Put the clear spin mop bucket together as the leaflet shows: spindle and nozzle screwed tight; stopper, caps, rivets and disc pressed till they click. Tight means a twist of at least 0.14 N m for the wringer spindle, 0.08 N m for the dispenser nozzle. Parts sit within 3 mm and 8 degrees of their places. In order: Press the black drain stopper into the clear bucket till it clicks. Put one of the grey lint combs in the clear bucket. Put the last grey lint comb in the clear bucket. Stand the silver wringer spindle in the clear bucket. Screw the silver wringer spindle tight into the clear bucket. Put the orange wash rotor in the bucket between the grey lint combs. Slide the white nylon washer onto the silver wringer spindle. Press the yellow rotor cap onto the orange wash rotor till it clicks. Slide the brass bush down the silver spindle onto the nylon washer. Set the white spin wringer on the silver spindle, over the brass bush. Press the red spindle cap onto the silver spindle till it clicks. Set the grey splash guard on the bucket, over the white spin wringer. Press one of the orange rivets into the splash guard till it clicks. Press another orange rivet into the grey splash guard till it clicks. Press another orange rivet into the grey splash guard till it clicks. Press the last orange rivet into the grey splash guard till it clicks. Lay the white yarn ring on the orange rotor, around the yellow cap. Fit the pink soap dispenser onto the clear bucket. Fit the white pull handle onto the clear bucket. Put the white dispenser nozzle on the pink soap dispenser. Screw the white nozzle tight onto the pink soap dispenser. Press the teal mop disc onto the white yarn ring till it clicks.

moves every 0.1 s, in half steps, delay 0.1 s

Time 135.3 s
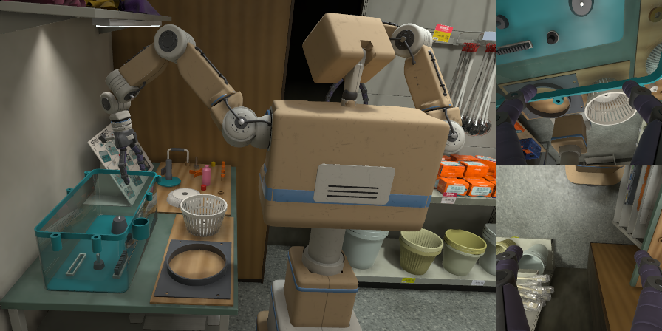C522 R599560576500600500400500494126t500426646i500574647e624504522 L421620516521598497512500599100t500559646i500442647e457517506

hold
hold
B502500500
B507500500
B512500500
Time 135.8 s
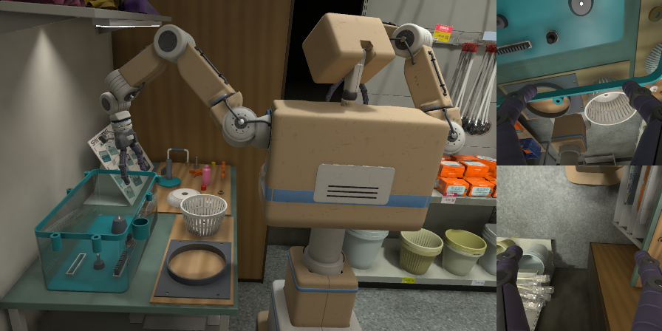C522 R599560577500600500400500494126t500426646i500574647e624504522 L421620516521598498512500599100t500559646i500442647e457517507

B518500500
B523500500
B528499500
B532499500
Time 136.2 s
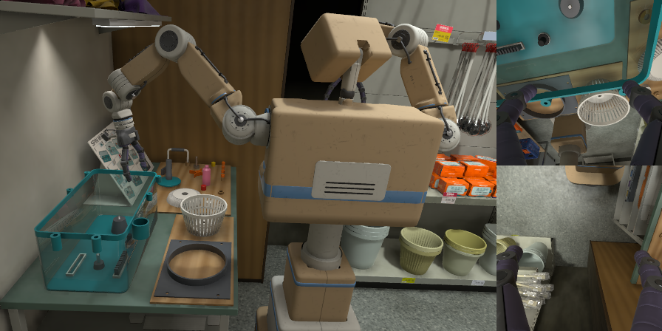C522 R599560584500600500400500494126t500426646i500574647e624504530 L421620523521598498512500599100t500559646i500442647e456517514

B536500501
B540500501
B542499500
B546499500
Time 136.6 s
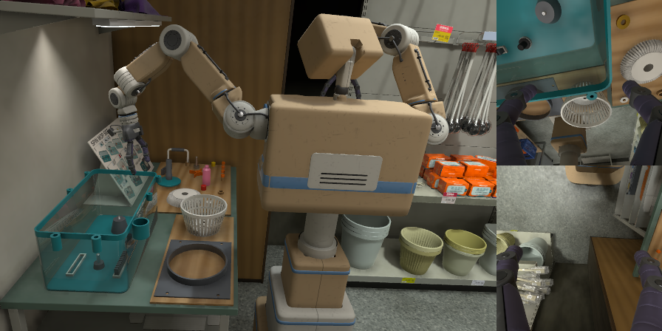C522 R598560599500600500400500494126t500426646i500574647e623504545 L420620538521598498512500599100t500559646i500442647e455517528

B547500500
B547500500
B548499500
B549499500
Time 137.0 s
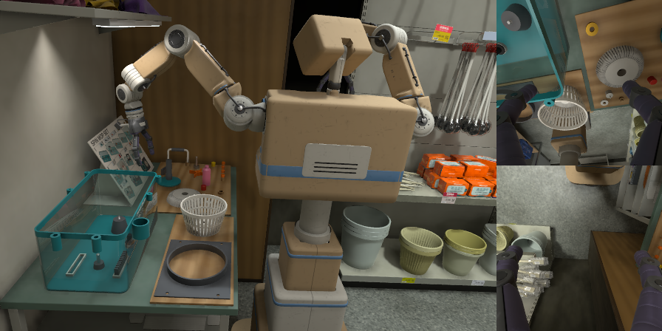C522 R597561619500600500400500494126t500426646i500574647e622504564 L419620558521598498512500599100t500559646i500442647e455517548

B548500500
B546500501
B544499501
B542499500
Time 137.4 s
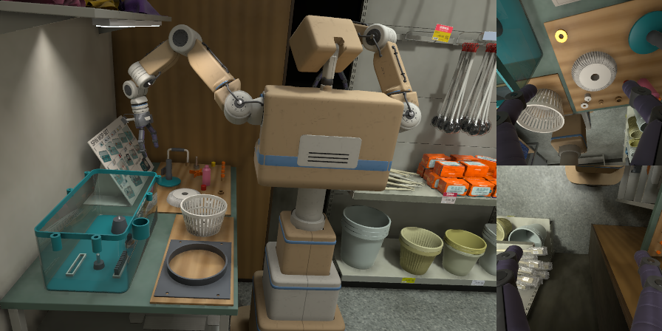C522 R596560639500600500400500494126t500426646i500574647e621504585 L418620578521598498512500599100t500559646i500442647e453517568

B539500500
B536500500
B532500500
B528499500
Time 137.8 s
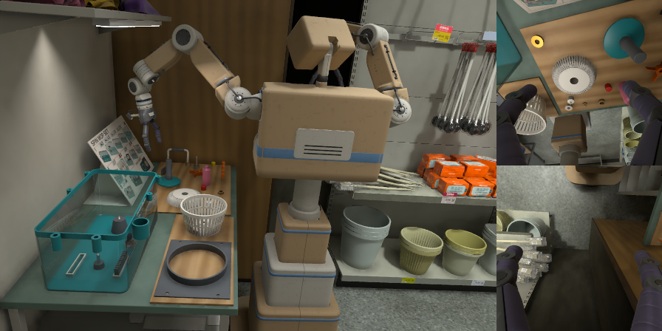C522 R595560656500600500400500494126t500426646i500574647e620503601 L417620595521598498512500599100t500559646i500442647e453517585

B522499500
B517500500
B512500500
B506500500
